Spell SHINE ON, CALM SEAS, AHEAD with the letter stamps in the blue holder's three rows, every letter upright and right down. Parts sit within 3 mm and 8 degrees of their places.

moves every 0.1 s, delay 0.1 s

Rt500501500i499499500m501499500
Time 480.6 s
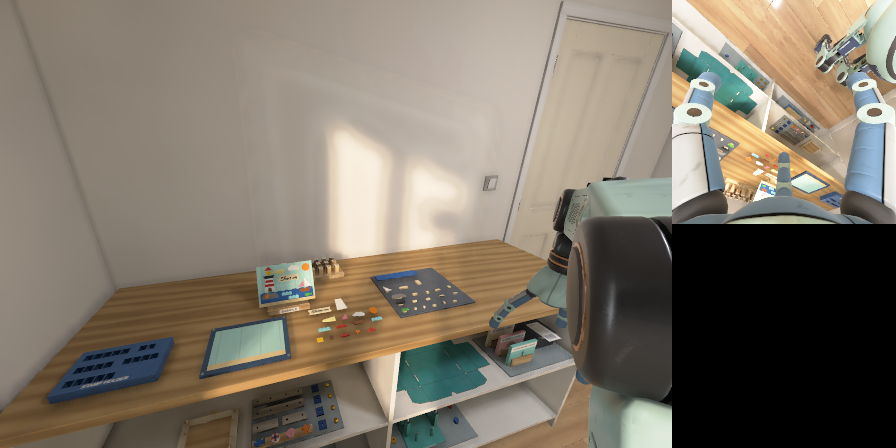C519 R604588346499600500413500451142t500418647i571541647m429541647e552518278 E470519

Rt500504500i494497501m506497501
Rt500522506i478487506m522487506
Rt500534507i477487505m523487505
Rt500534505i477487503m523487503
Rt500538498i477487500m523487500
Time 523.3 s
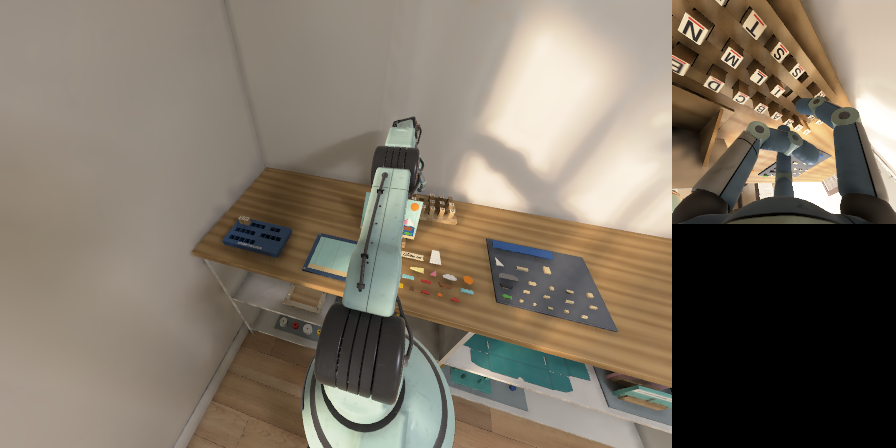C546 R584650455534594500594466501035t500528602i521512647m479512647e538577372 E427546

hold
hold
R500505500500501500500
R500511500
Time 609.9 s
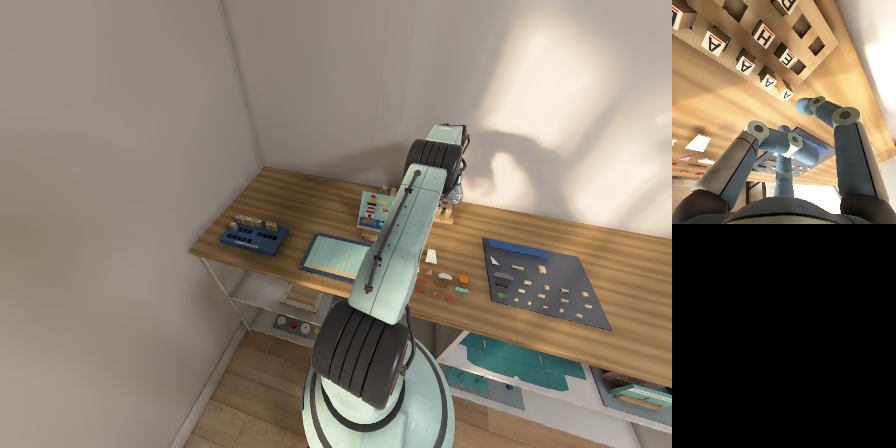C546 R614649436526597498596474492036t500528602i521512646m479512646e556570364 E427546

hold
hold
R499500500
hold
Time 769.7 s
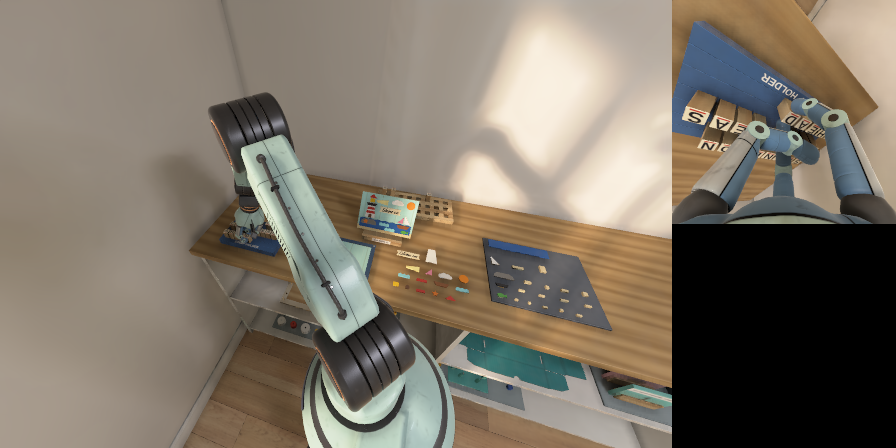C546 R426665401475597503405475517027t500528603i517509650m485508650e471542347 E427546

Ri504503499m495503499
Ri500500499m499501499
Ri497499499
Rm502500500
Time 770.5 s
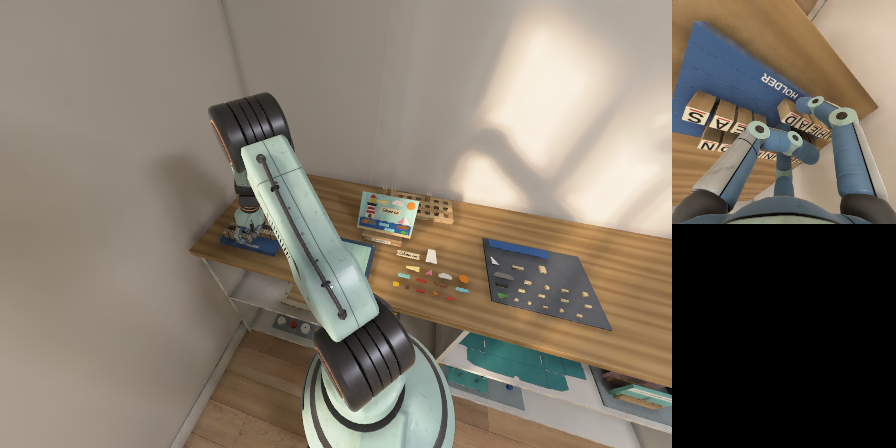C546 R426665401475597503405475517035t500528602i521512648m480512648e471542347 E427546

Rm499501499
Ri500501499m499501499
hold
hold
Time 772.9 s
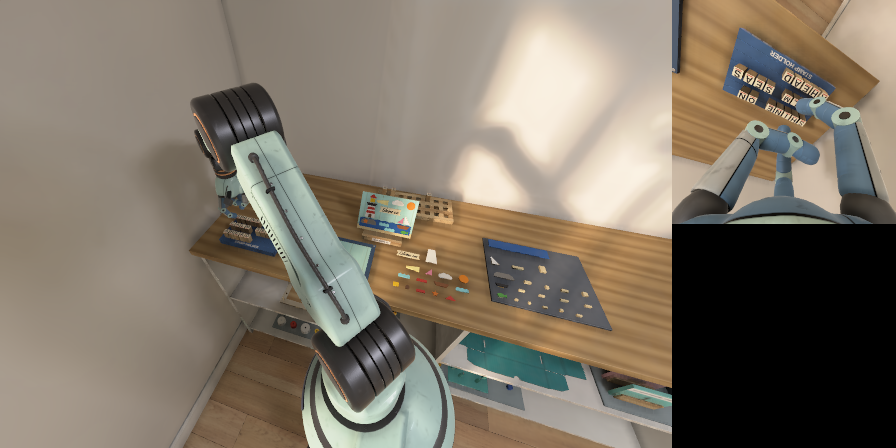C546 R425637404500600500405500531035t500528604i521513647m479512647e470537340 E427546

Rt500432536i519511500m478513500
Rt500439516i528516500m475515501
Rt500455505i532518500m468518500
Rt500458500i532518499m469518499
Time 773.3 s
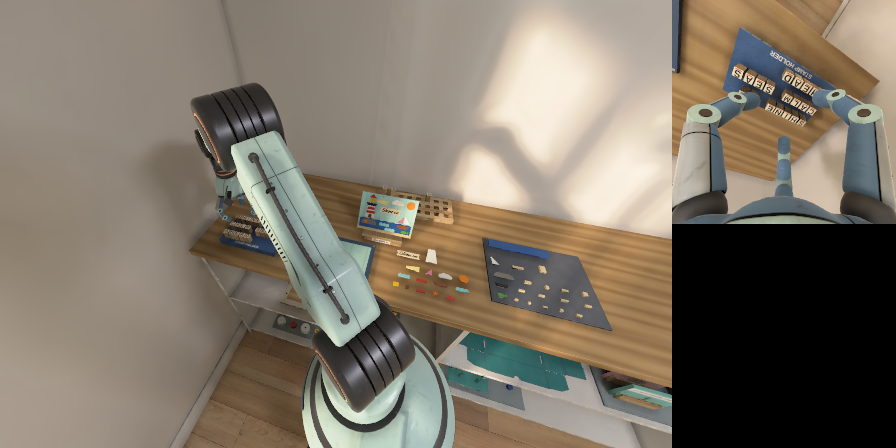C546 R425637404500600500405500531082t500454647i544525648m456525648e470537340 E427546

hold
hold
Rt500495499
hold
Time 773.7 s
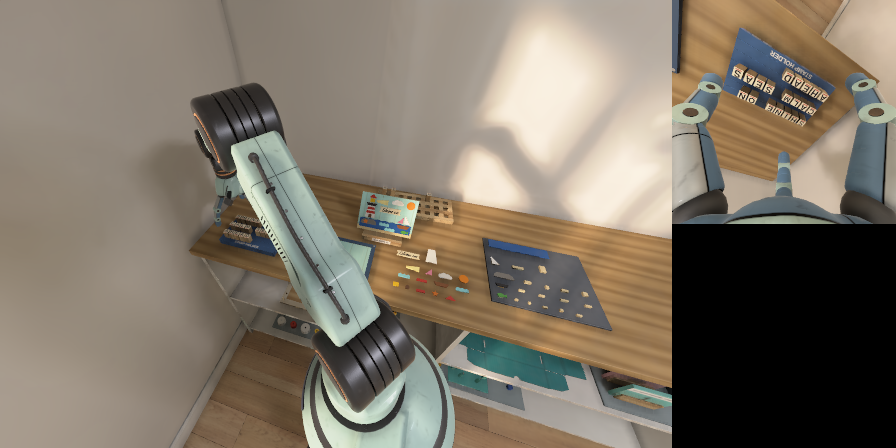C546 R425637404500600500405500531142t500420647i570540647m430541647e470537340 E427546

hold
hold
hold
hold
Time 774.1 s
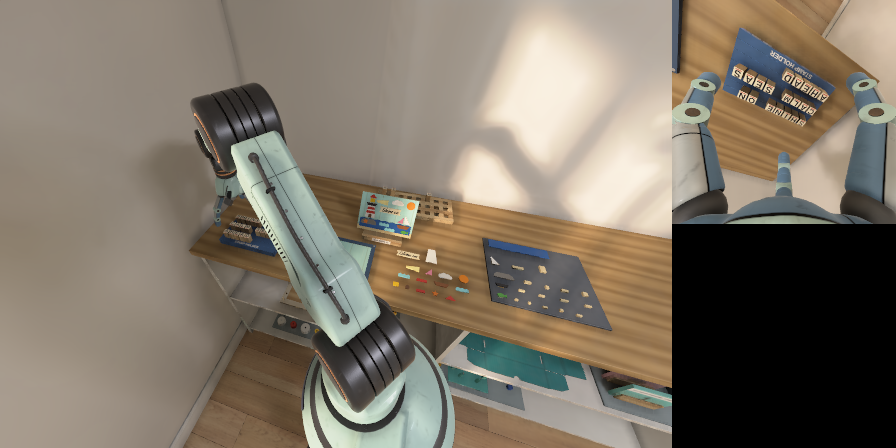C546 R425637404500600500405500531142t500418647i570540647m429541647e470537340 E427546

hold
hold
hold
hold
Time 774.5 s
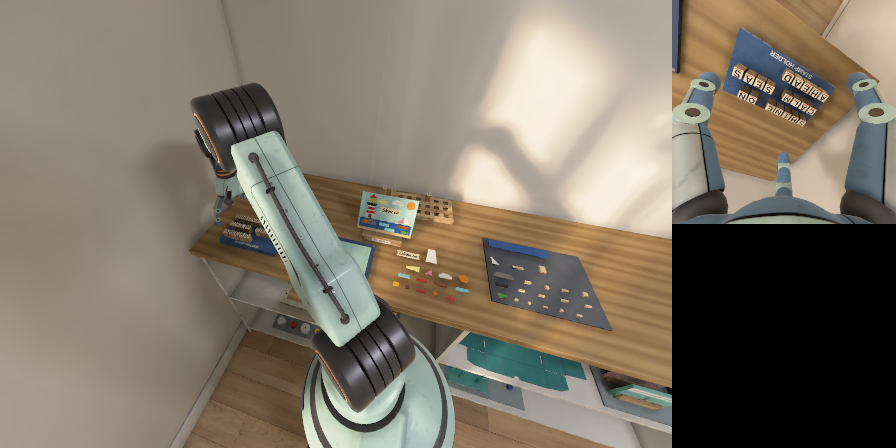C546 R425637404500600500405500531142t500418647i570540647m429541647e470537340 E427546

hold
hold
hold
hold
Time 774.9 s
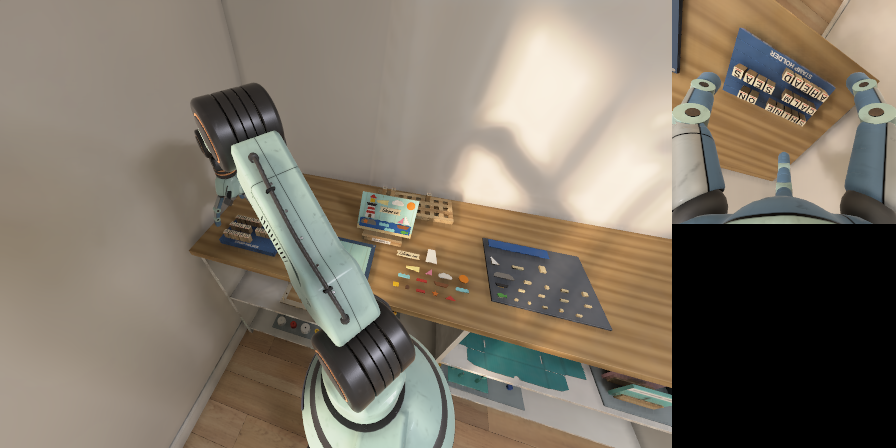C546 R425637404500600500405500531142t500418647i570540647m429541647e470537340 E427546

done
